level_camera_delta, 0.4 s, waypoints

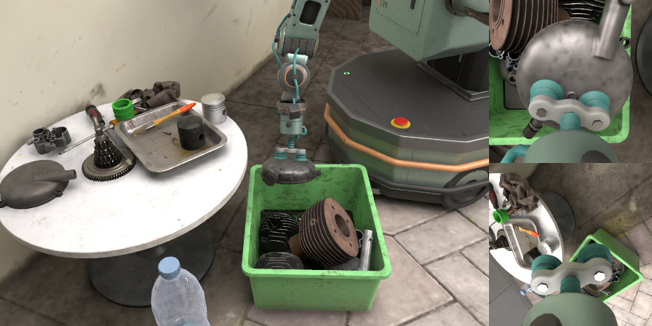R 17 278 1097, -39 88 -26, 66 47 59, 40. L 73 605 790, -6 91 -41, -95 7 30, 0. Camera 853, -4 61 79, 100 6 0

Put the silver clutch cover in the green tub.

R500500501 L490593497498500499500
